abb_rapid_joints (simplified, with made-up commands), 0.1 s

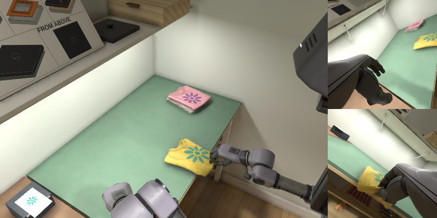R joints -24 15 121 -2 -30 17, 434 -325 45, 50 -1 -87, 87 -1 50, 0, tips 15 43 123, 21 57 126, 5 56 125, -11 51 122, -29 52 109. L joints 31 -13 117 12 -107 -25, 550 136 233, 14 -10 -99, -80 57 -17, 56, tips 15 -11 124, 24 -82 126, 5 -83 125, -14 -83 122, -36 -83 110. Torso joints 494. Base. Camera 233 453 938, 40 -68 -61, -86 -52 1
T_ROB_R: MoveAbsJ [-24.2,14.8,121.4,-2.3,-30.4,16.9], v10, fine, tool0;
T_ROB_R: g_MoveTo 0.0;
T_ROB_R: Set_thumb [15.4,42.6,122.7];
T_ROB_R: Set_index [21.3,57.1,126.2];
T_ROB_R: Set_middle [5.0,55.8,125.2];
T_ROB_R: Set_ring [-11.1,51.2,122.0];
T_ROB_R: Set_little [-29.2,52.3,109.2];
T_ROB_L: MoveAbsJ [30.6,-13.4,117.0,12.3,-107.0,-24.8], v10, fine, tool0;
T_ROB_L: g_MoveTo 56.4;
T_ROB_L: Set_thumb [14.7,-11.0,124.5];
T_ROB_L: Set_index [23.7,-82.2,125.6];
T_ROB_L: Set_middle [5.0,-82.5,125.3];
T_ROB_L: Set_ring [-14.0,-82.6,121.6];
T_ROB_L: Set_little [-35.5,-82.7,109.7];
Set_torso [494.3];
Set_base [0.0,0.0,0.0];

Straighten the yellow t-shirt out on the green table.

T_ROB_R: MoveAbsJ [-24.8,14.8,121.2,-2.7,-29.6,17.3], v30, fine, tool0;
T_ROB_R: g_MoveTo 6.1;
T_ROB_R: Set_thumb [15.4,34.5,124.7];
T_ROB_R: Set_index [21.3,59.2,125.1];
T_ROB_R: Set_middle [5.0,59.0,125.1];
T_ROB_R: Set_ring [-12.0,58.6,122.1];
T_ROB_R: Set_little [-30.4,57.6,109.3];
T_ROB_L: Set_thumb [14.6,-11.1,124.5];
T_ROB_L: Set_index [23.8,-82.5,125.6];
T_ROB_L: Set_middle [5.0,-82.4,125.3];
T_ROB_L: Set_ring [-14.1,-82.9,121.6];
T_ROB_L: Set_little [-35.7,-82.6,109.7];
